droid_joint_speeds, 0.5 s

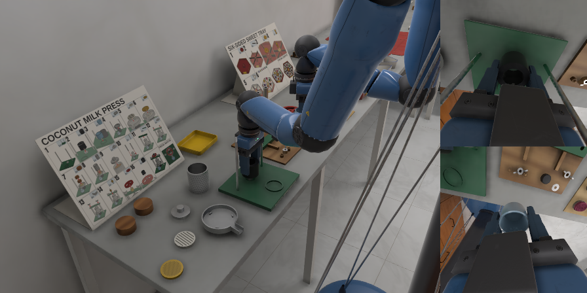R joints -3 -7 118 0 -110 -21, 380 -200 182, 0 0 -100, 41 -91 0, 51. L joints -30 15 70 0 -85 31, 462 -4 64, 0 0 -100, 2 -100 0, 54. Torso joints 831. Base. Camera -89 854 788, 52 -67 -54, -81 -59 -6

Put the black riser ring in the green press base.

[0.00, 0.00, 0.00, 0.00, 0.00, 0.00, 0.49, 0.00, 0.03, -0.14, 0.00, 0.12, 0.00, 0.54, 0.000, 0.000, 0.000, 0.000]
